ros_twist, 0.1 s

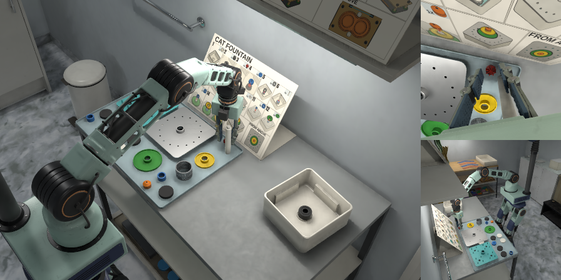R 661 113 45, 0 0 -100, 46 -89 0, 38. Base. Camera -137 -694 1205, 46 52 -72, 74 -67 -1

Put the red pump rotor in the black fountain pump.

twist: {linear: {x: 0.000, y: 0.000, z: 0.000}, angular: {x: 0.00, y: 0.00, z: 0.00}}
gripper: {position: 0.013}
cmd_vel: {linear: {x: 0.000, y: 0.000}, angular: {z: 0.00}}
